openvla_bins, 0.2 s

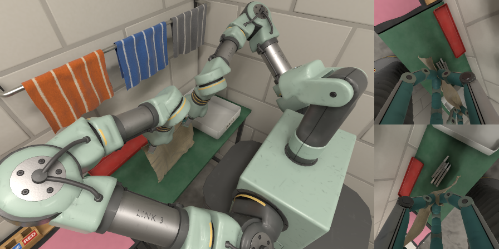R -7 -19 769, -31 44 84, 72 69 -9, 1, tips 0 -8 143, 8 4 143, -8 4 143. L -113 61 663, -31 44 85, -72 -69 9, 0, tips 0 9 143, 5 -3 142, -5 -3 141. Base. Camera 1625, -3 -70 -72

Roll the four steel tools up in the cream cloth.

117 133 123 130 127 129 49 128 128 128 128 128 128 128 128 128 118 134 123 128 127 129 48 128 128 128 128 128 128 128 128 128 128 128 128
